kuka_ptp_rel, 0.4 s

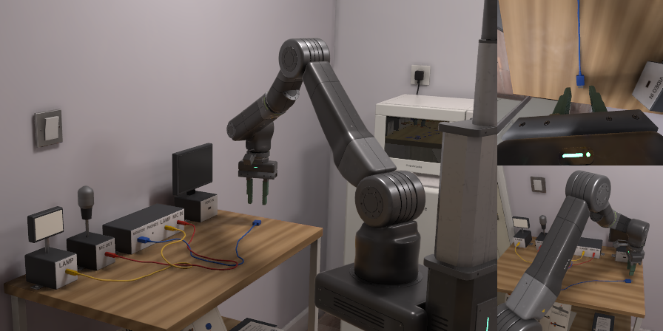R joints 3 54 66 0 60 50, 662 -100 78, 0 0 -100, 80 60 0, 34. Torso joints 495. Base. Camera -969 1213 667, 77 -60 -22, -61 -79 1

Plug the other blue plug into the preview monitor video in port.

PTP_REL {A1 -0.02, A2 0.99, A3 0.29, A4 0.00, A5 -1.22, A6 0.50}
